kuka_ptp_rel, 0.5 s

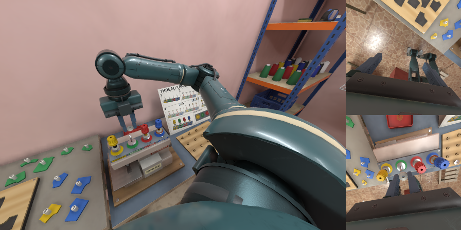R joints 93 52 -76 115 100 -104 85, 397 -207 1058, -1 0 -100, -34 -94 0, 23. L joints -6 114 26 123 119 -91 40, 323 330 1112, 0 0 -100, 0 -100 0, 110. Torso joints 398. Base. Head -51 37. Camera 84 -67 1340, 50 -62 -60, -78 -63 0

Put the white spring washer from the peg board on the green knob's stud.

R: PTP_REL {A1 -1.87, A2 -0.72, A3 -1.09, A4 -0.01, A5 -2.23, A6 1.77, A7 0.19}
R: GRIP(17.0)
L: PTP_REL {A1 0.00, A2 -0.10, A3 -0.07, A4 -0.05, A5 -0.08, A6 -0.03, A7 -0.09}
